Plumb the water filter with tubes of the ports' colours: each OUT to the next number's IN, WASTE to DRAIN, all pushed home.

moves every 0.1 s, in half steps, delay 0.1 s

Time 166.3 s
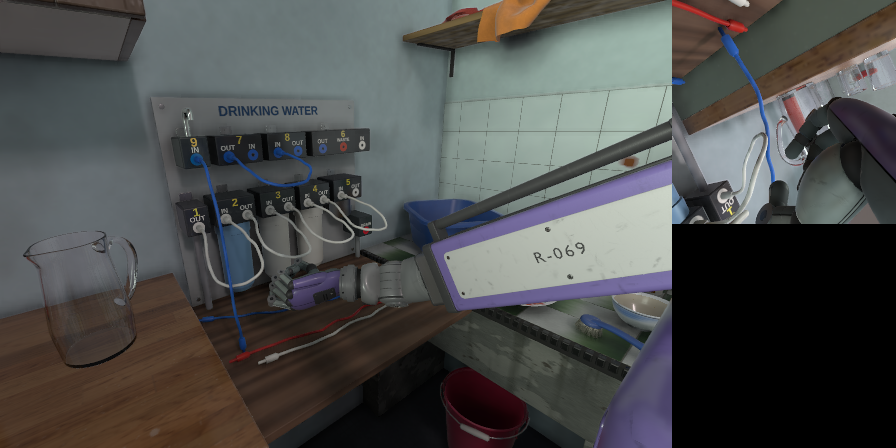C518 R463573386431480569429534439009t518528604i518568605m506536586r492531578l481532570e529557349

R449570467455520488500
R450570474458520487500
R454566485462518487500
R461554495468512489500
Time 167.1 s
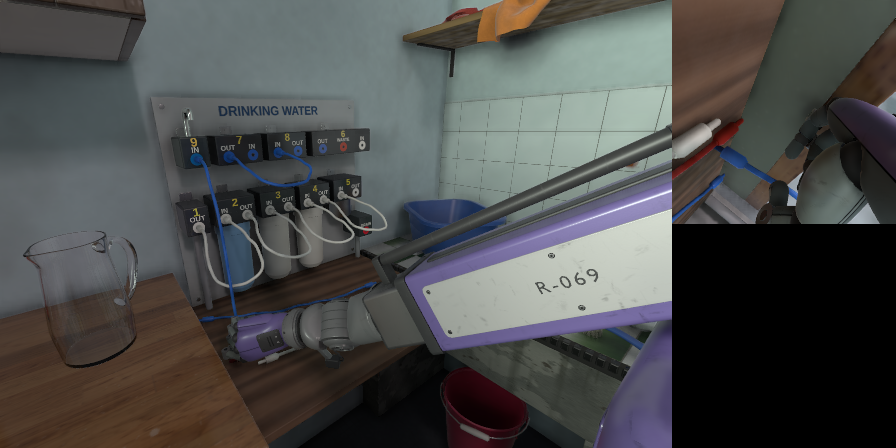C518 R447598380447523581420517443009t518528604i518568605m506536586r492531578l482532570e511563343

hold
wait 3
R504498502
hold
R502498501
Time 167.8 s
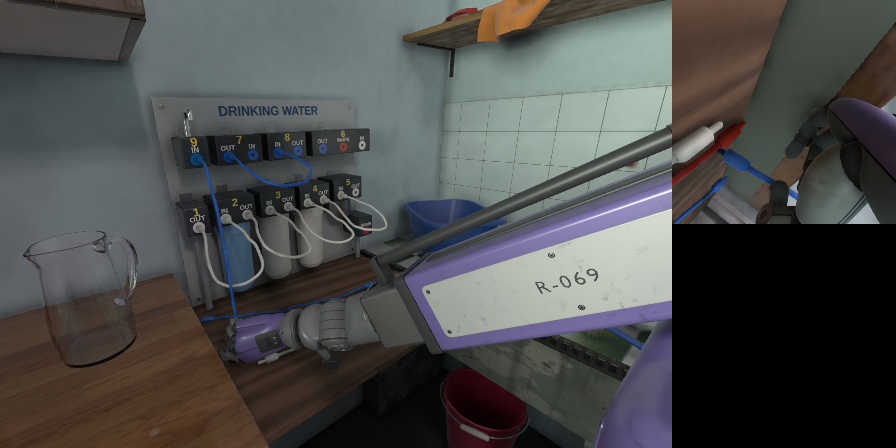C518 R447598380447524581420517442009t518528604i518568605m506536586r492531578l482532570e511563343

hold
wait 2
R495508511t500503500i500497500
R485518522501500498500t500505500i500495499
R483522527
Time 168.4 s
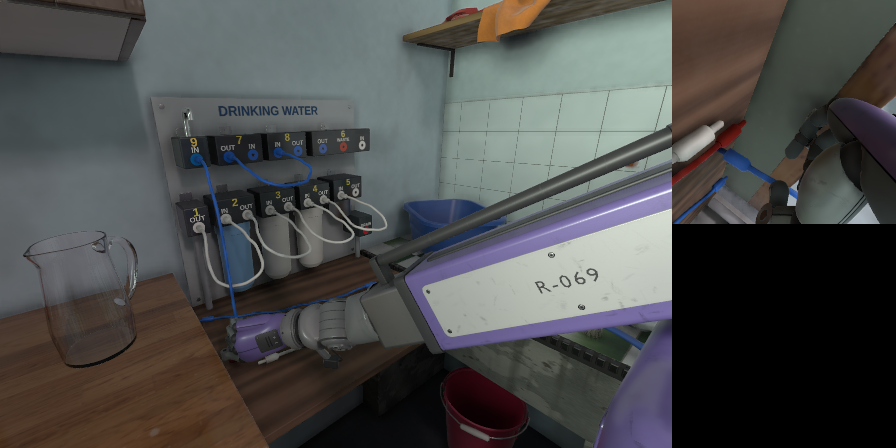C518 R446599382447524581420517442008t518529604i518567605m506536586r492531578l482532570e509565345

R484518524501500498500t500501499i500498499
R486512520501500498500t501507496i502492496m500499497r500499497l501500498
R490506517t500499500i500499500m500500501r499500500l501500501
R495502511t500501500i500498500m500500501l501500500
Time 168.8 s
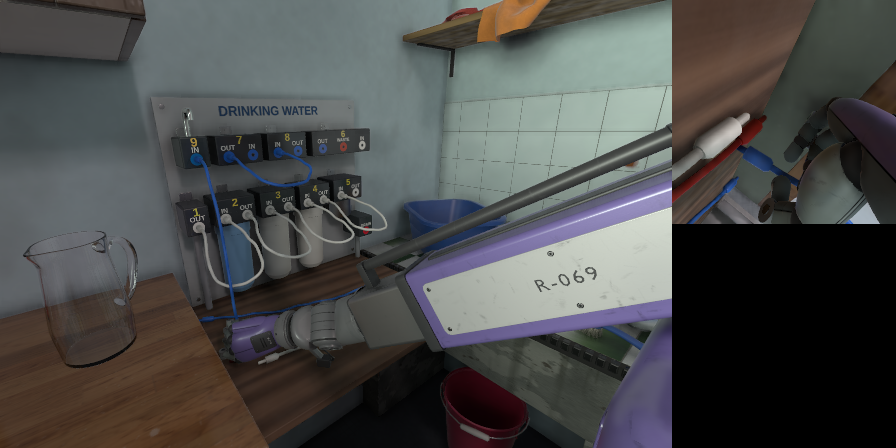C518 R442603386447524581420519443000t518535602i519560603m506536585r492531577l482532569e506568349

Rt499498502i499503502m500501502r500500501l500500502
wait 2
Rt500501500i500499500
Rt500504500i501496499
Rt500505500
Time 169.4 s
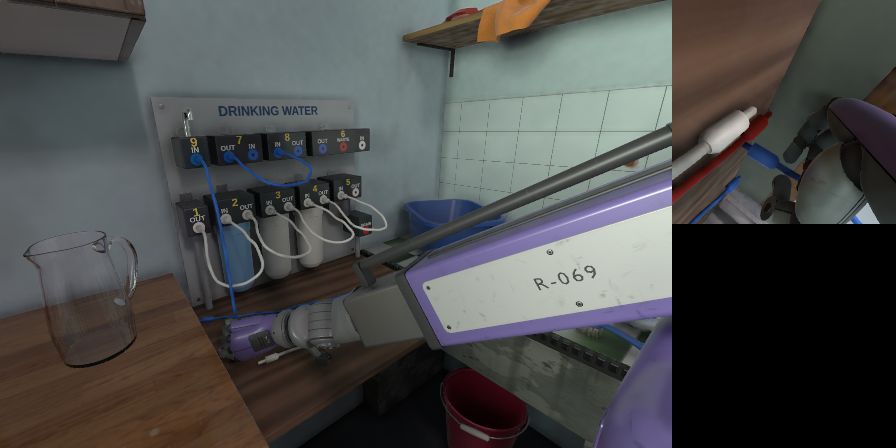C518 R442603387447524581420519443000t517534604i518562604m506536587r492531578l482532571e506568349

Ri500496499
Ri500496499
Ri500496499
Rt500502500i501496499
